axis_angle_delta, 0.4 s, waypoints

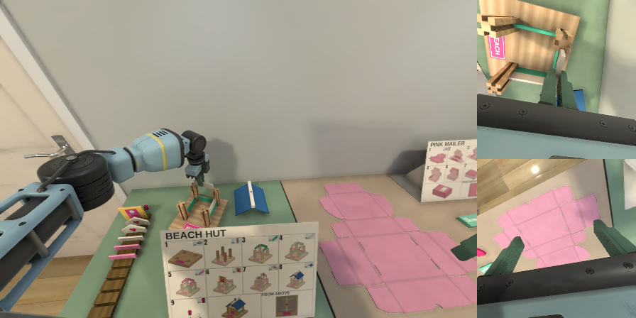R 324 -468 333, 1 -1 -100, 1 100 -1, 110. L 626 212 153, 0 1 -100, 98 -21 0, 5. Base. Head 5 38. Camera 158 8 661, 79 7 -62, 9 -100 0

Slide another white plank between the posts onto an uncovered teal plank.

right position: 0.0 0.0 0.0; rotation: 0.52 0.62 0.59 0.7
left position: 0.0 0.0 -1.0; rotation: -0.70 -0.03 0.71 0.7; gripper: 0.0
base: 0.0 0.0 0.0
head: -0.5 0.1
